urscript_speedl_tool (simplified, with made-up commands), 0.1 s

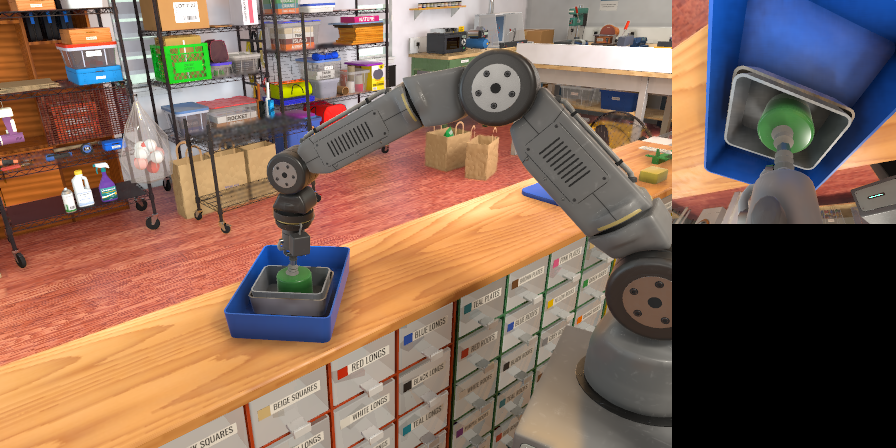R -99 453 835, -8 100 0, 90 8 43, 40. Camera 510, -2 39 92, 100 4 0

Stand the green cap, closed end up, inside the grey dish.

speedl(in_tool([0.001, -0.003, -0.040, -0.23, -0.08, 0.00]), a=5)
rq_move(0)
